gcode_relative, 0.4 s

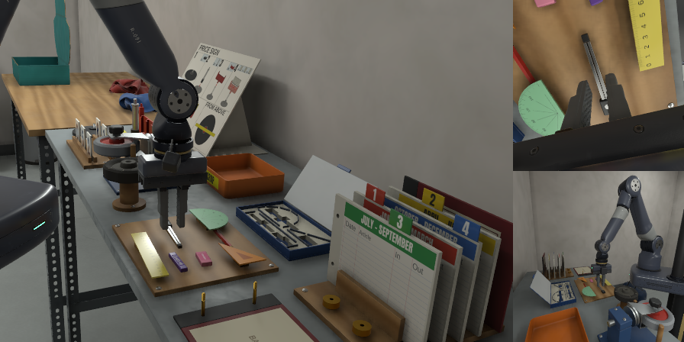R 333 246 29, 0 0 -100, -76 -65 0, 19. Base. Camera 720 -579 426, -26 91 -31, 95 29 5

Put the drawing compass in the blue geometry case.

G91 G1 X-0.6 Y-0.1 Z-11.9
